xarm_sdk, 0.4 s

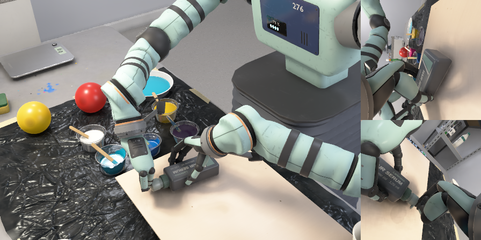R 584 75 796, 0 0 -100, 30 95 0, 0, tips 17 37 67, 15 38 104, 5 37 62. L 504 89 799, 51 -7 -85, 13 99 0, 44, tips 12 -10 105, 18 -66 105, 4 -67 106. Camera 853 627 1430, -43 -67 -61, -83 56 -3
right.set_servo_cartesian([584.1, 75.5, 795.9, -179.9, 0.1, 162.7])
right.set_gripper_position(0)
right.move_thumb(17.4, 37.0, 67.5)
right.move_index(15.0, 38.1, 103.9)
right.move_middle(4.8, 36.6, 62.2)
left.set_servo_cartesian([503.8, 88.5, 799.0, -179.7, 31.3, 172.6])
left.set_gripper_position(462)
left.move_thumb(12.1, -10.1, 104.6)
left.move_index(18.3, -66.2, 105.4)
left.move_middle(4.2, -66.8, 105.6)

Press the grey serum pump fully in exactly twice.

right.set_servo_cartesian([570.0, 77.9, 796.0, -179.9, 0.0, 162.8])
right.move_thumb(17.4, 37.5, 67.6)
right.move_index(14.7, 40.9, 105.2)
right.move_middle(5.1, 36.8, 62.6)
left.set_servo_cartesian([507.8, 88.0, 798.6, -179.9, 31.3, 172.6])
left.set_gripper_position(306)
left.move_thumb(14.5, -43.2, 95.6)
left.move_index(16.8, -44.6, 100.6)
left.move_middle(4.2, -52.9, 102.4)
